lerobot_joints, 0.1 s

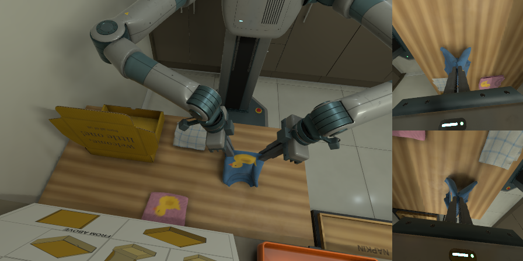R joints 87 33 -91 97 -83 68 -28, 628 -63 152, 0 38 -93, -100 0 0, 7. L joints 93 31 -100 95 -77 62 -29, 631 49 153, -1 -37 -93, 100 0 -1, 5. Torso joints 698. Base. Camera 979 -135 835, -52 -6 -85, -13 99 1
{"right_j1.pos": 86.6, "right_j2.pos": 33.3, "right_j3.pos": -90.8, "right_j4.pos": 97.3, "right_j5.pos": -83.4, "right_j6.pos": 67.8, "right_j7.pos": -28.3, "right_grip.pos": 6, "left_j1.pos": 92.9, "left_j2.pos": 30.6, "left_j3.pos": -100.1, "left_j4.pos": 95.4, "left_j5.pos": -77.4, "left_j6.pos": 62.0, "left_j7.pos": -29.1, "left_grip.pos": 4, "t1.pos": 698.0, "forward.pos": 0.0, "left.pos": 0.0, "turn_left.pos": 0.0}

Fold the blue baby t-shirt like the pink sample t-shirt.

{"right_j1.pos": 88.4, "right_j2.pos": 32.4, "right_j3.pos": -89.8, "right_j4.pos": 94.4, "right_j5.pos": -81.1, "right_j6.pos": 69.8, "right_j7.pos": -29.6, "right_grip.pos": 6, "left_j1.pos": 94.4, "left_j2.pos": 29.8, "left_j3.pos": -98.8, "left_j4.pos": 92.4, "left_j5.pos": -75.0, "left_j6.pos": 64.5, "left_j7.pos": -31.1, "left_grip.pos": 2, "t1.pos": 697.1, "forward.pos": 0.0, "left.pos": 0.0, "turn_left.pos": 0.0}
